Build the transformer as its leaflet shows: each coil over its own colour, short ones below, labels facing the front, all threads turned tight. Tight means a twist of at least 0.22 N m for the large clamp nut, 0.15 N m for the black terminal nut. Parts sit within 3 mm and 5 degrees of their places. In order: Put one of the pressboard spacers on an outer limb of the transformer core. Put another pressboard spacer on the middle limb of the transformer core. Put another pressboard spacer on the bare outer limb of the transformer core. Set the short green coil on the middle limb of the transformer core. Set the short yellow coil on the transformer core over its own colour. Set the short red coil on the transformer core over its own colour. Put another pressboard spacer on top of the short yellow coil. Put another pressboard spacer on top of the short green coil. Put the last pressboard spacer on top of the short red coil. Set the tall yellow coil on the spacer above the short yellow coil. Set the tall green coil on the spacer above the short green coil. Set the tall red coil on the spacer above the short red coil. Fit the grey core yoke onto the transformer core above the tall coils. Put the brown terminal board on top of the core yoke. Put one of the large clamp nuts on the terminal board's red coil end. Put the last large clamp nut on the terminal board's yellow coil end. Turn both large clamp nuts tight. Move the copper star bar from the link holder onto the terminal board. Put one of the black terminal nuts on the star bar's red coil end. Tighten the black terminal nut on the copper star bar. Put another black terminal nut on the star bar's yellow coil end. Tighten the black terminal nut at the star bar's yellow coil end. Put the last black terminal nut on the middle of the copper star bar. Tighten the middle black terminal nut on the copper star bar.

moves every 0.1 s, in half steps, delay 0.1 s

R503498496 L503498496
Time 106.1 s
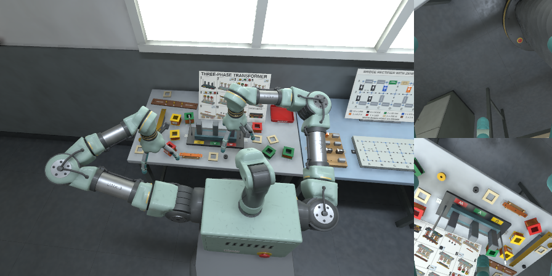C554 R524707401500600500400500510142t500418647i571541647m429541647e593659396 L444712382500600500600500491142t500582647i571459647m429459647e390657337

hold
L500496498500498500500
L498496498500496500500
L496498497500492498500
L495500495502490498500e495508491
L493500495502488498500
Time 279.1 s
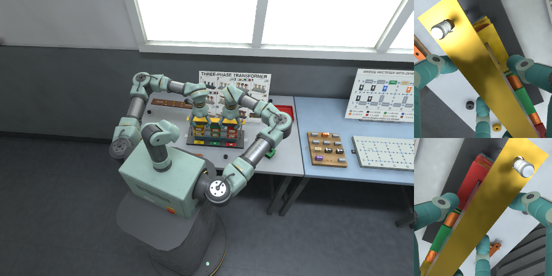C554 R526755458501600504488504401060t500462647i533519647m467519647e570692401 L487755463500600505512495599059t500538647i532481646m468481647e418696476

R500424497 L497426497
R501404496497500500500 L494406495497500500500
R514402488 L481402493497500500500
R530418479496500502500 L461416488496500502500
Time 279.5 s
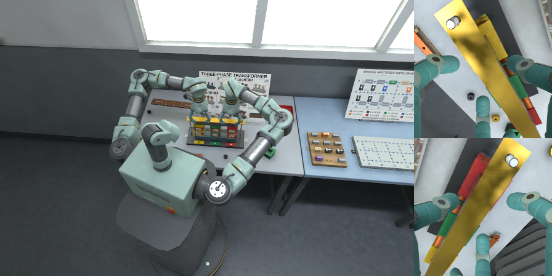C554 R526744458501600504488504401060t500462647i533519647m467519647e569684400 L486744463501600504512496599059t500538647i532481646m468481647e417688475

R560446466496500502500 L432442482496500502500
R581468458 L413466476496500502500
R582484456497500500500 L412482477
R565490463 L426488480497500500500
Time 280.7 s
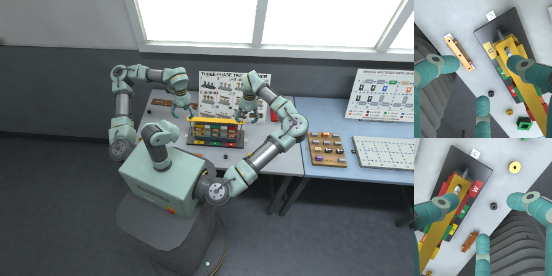C554 R544732448500600501488501401060t500462647i533519647m467519647e577677386 L466731458500600500512500599060t500538647i533481646m467481647e398682473

Lt500534502i530483502m470483502
Lt500533499i532482498m468482498
Lt500523496m478487496
Lt500512497
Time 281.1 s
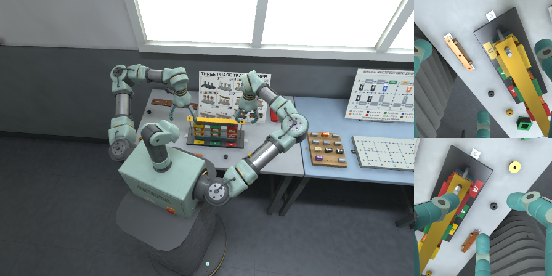C554 R544731448500600501488501401060t500462647i533519647m467519647e577677386 L466731458500600500512500599132t500574649i564463649m436463649e398681473

hold
hold
hold
R509498476 L494500503500502500500t500494500i497502500m503502500
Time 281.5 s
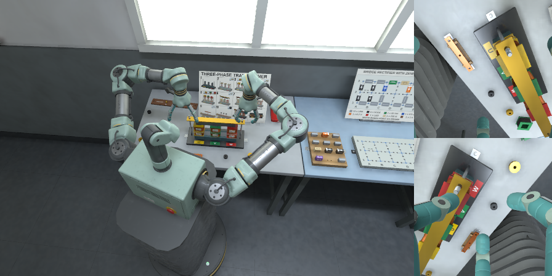C554 R544731448500600501488501401060t500462647i533519647m467519647e577677386 L466731458500600500512500599142t500582647i570459647m430459647e398681473

R520496450 L490504507500504500500t500487500i490506500m510506500
R534496414 L482506513500506500500
R543496390 L478510518500510500500t500491499i491505499m509505499
R551496373 L472512523500512500500t500494499i491505499m509505499
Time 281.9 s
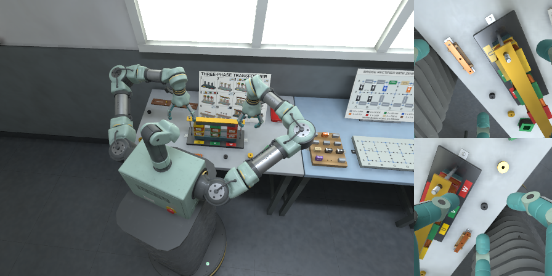C554 R549731438500600501488501401060t500462647i533519647m467519647e582677378 L464732460500600500515500599124t500570647i561465647m439465647e396682473

R554496367 L468516531500514500500t500495500i491505500m509505500
R553498365497500500500 L464520538500516500500t500495500i490506500m510506500
R551498367 L460522542500516500500t500494500i489506500m511506500
R550498368 L460522545501516499500t500492500i490506500m510506500
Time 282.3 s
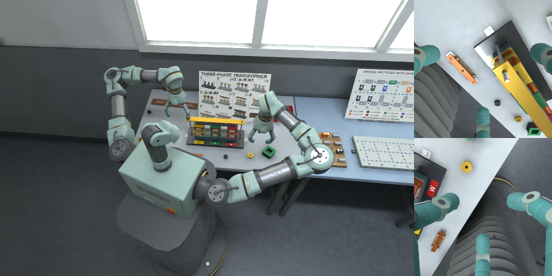C554 R559731414500600501488501401060t500462647i533519647m467519647e591680354 L458736466500600500524500597102t500563647i550471647m450471647e389684472

R550496374 L462522546501516499500t500492500i490506499m510506499
R541496395 L465524546501516501500t500492500i490506495m510506495
R529498423 L466526548501516501500t500492500i490506491m510506491
R516498457 L470526552500514500500t500491500i488507487m512507487
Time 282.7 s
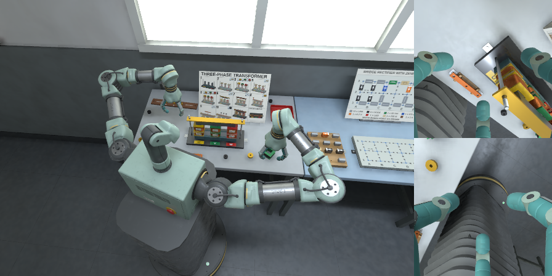C554 R568731392500600501488501401060t500462647i533519647m467519647e594687330 L451740475500600500534500594075t500553647i537479644m463479644e382687471

L475526556500514500500t500489496i490506491m511506491
L478526556500512500500t500488492i490506495m510506495
L480526556501512499500t500488489i491505498m509505498
L483526553503510500500t500488490i495503499m505503499
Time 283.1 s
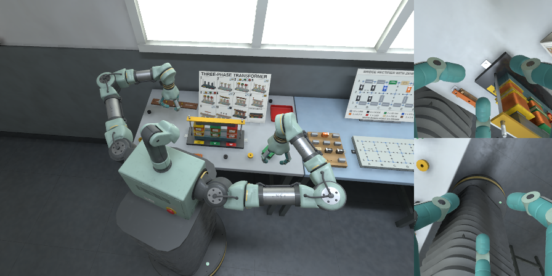C554 R569731389500600500488500401060t500462647i533519647m467519647e594689325 L447746486500600499542501591046t500539641i524486633m476486633e378690470

L485526554503510500500t500490494i496502500m504502500
L486526556501510501500t500492497
L486526556500510500500t500494499i498501500m502501500
L489526556500510500500t500495500
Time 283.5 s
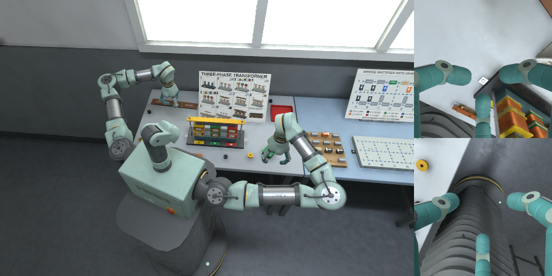C554 R569731388500600500488500401060t500462647i533519647m467519647e594689325 L444751496500600500548500588031t500526633i519489633m481489633e378692471

L489526556501510499500t500495500
L489526556501510499500t500497500
L488526557503508500500
L488526557501508501500
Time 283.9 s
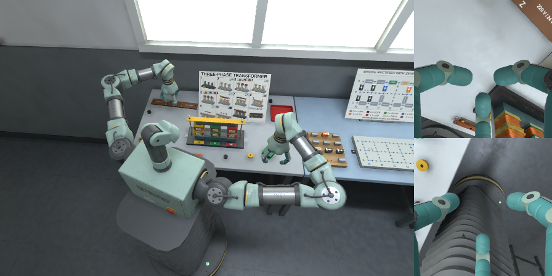C554 R569731389500600500488500401060t500462647i533519647m467519647e594689325 L443756507500600500554500584026t500521633i518489633m482489633e381695472

L489526556501508501500
L490526557501510499500
L489526556501510499500
L489526556501510499500
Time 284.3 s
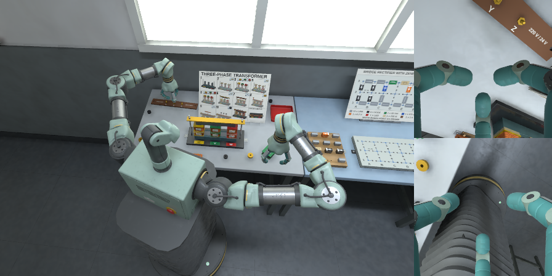C554 R569731389500600500488500401060t500462647i533519647m467519647e594689325 L441762518500600500559500581026t500521633i518489633m482489633e385697474

L489526556501508501500
L492526553501508501500
L492522550503508500500
L491518541501506499500
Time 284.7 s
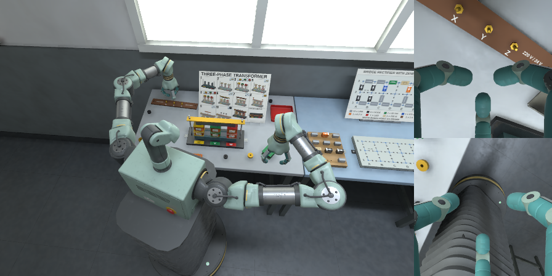C554 R569731389500600500488500401060t500462647i533519647m467519647e594689325 L439767529500600500563500578026t500521633i518489633m482489633e392701476

L493516534501506499500
L494512527
L496508519
L496502510
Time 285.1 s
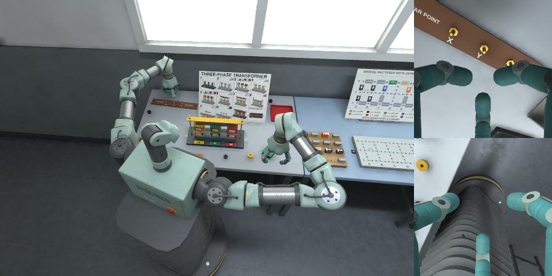C554 R569731389500600500488500401060t500462647i533519647m467519647e594689325 L438770536500600500566500575026t500521633i518489633m482489633e398704477

hold
hold
hold
L499526499500502500500
L499556499
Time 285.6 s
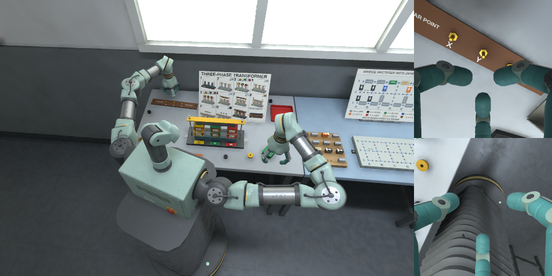C554 R569731389500600500488500401060t500462647i533519647m467519647e594689325 L438771537500600501566499575026t500521633i518489633m482489633e400704477

L500584497
L499588499500500500500
L499572499
L500550497t500496500i496502500m504502500
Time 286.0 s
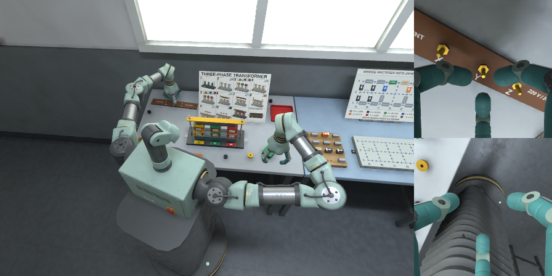C554 R569731389500600500488500401060t500462647i533519647m467519647e594689325 L438786537500600500566500575026t500521633i518489633m482489633e402712477

L498524496t500495500m505503500
Li496503500
L497498497t500496500i496503500m505503500
Lt500496500i496503500m505503500
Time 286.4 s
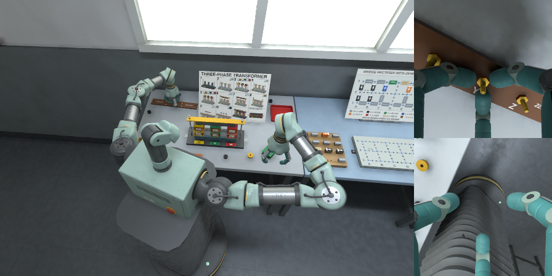C554 R569731389500600500488500401060t500462647i533519647m467519647e594689325 L438791537500600500566500575017t500517633i515492633m486492633e403716477

Lt500496500i495502500m505503500
Lt500495500i495502500m505503500
Lt500495500i495502500m505503500
Lt500495500i498501500m500500499
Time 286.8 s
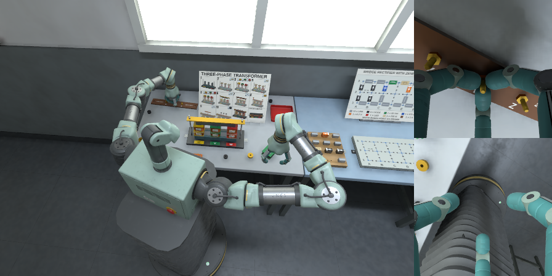C554 R569731389500600500488500401060t500462647i533519647m467519647e594689325 L438791537500600500566500575006t500512633i510494633m491495634e403716477

Lt500498497i496503496m504503496
Lt500494494i491506491m510506491
Lt500493493i489507490m512507490
Lm512506492
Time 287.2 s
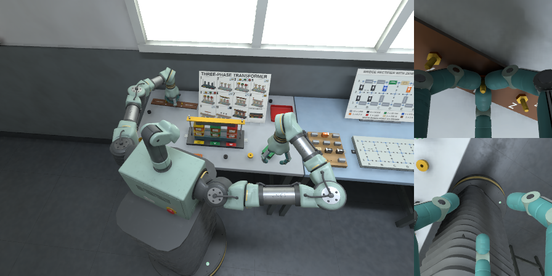C554 R569731389500600500488500401060t500462647i533519647m467519647e594689325 L438791537500600500566500575006t500511633i510494633m491495633e403716477

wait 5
Lt500491493i488507490m512506491
Lm513506491
hold
Li487507489m513507490
hold
Lt500490493m514507490
L497496497t500490492i486508488
L497488497m514507489
L497476497
L495458487500502500500t500489491i485509487m515508488
L489444473500504500500
L483430451500506500500
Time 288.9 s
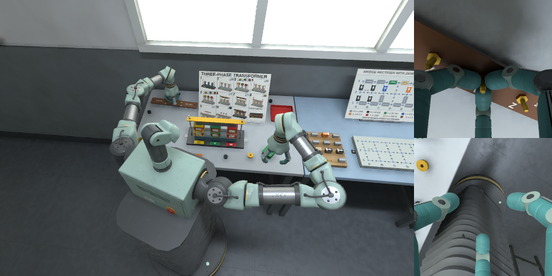C554 R569731389500600500488500401060t500462647i533519647m467519647e594689325 L438788536500600500567500575006t500511633i510494633m491495633e401714477

L478424433500510500500
L482422420500510500500
L490424414499510499500
L512428415
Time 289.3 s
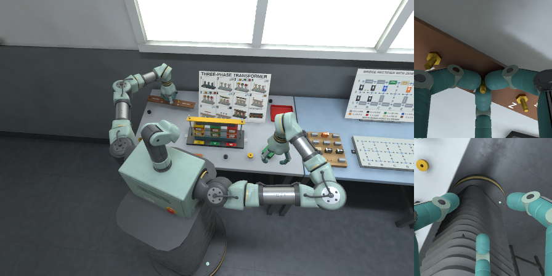C554 R569731389500600500488500401060t500462647i533519647m467519647e594689325 L435775526500600501570500571006t500511633i510494633m491495633e386705475

L533432416
L554438422
L569442427499498501500
L577446433499494501500
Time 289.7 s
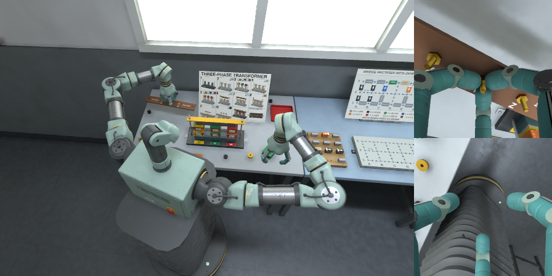C554 R569731389500600500488500401060t500462647i533519647m467519647e594689325 L439763511500600501572499569006t500511633i510494633m491495633e380698472

L580448435500492500500
L582448437500492500500
L583450438499494499500
L583448438499494499500
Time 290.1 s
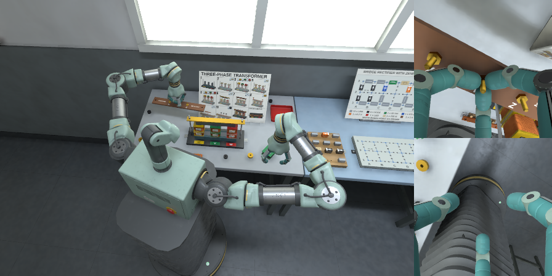C554 R569731389500600500488500401060t500462647i533519647m467519647e594689325 L454754499500600501569500572006t500511633i510494633m491495633e388693474

L584450439500494500500
L584450439500494500500
L584452439500494500500
L584454439499494499500
